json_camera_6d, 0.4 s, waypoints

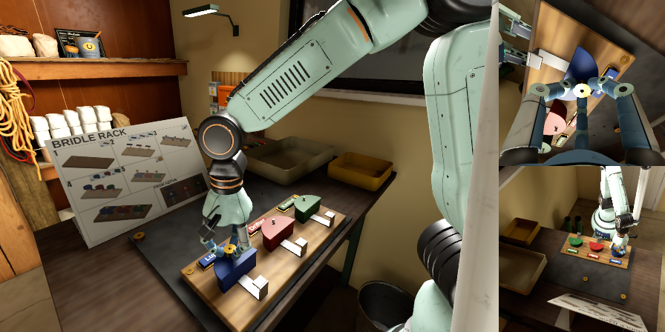R -41 175 483, 0 91 40, -68 -30 67, 22, tips 0 -17 146, 16 10 146, -17 10 146. Base. Camera 446, 0 -91 -41
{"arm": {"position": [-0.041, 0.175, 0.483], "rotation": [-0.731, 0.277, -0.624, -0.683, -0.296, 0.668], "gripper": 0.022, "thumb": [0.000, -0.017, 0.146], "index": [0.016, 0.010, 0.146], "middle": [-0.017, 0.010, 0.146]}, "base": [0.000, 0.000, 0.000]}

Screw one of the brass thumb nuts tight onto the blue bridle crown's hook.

{"arm": {"position": [-0.043, 0.176, 0.484], "rotation": [-0.987, -0.070, 0.145, 0.161, -0.403, 0.901], "gripper": 0.007, "thumb": [-0.001, -0.009, 0.143], "index": [0.004, 0.004, 0.141], "middle": [-0.008, 0.005, 0.142]}, "base": [0.000, 0.000, 0.000]}
